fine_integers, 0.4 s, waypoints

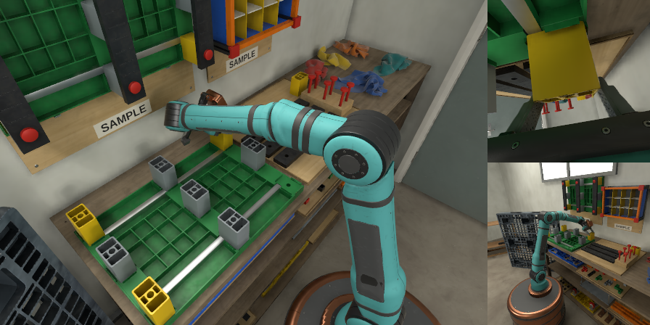R 799 -27 107, 9 -78 -62, 99 11 1, 76. Camera 88 510 788, 53 -48 -70, -67 -74 1
79882,-2725,10661,15688,17529,-7577,7561

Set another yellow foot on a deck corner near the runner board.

79887,-2754,10498,15683,17533,-7588,8563
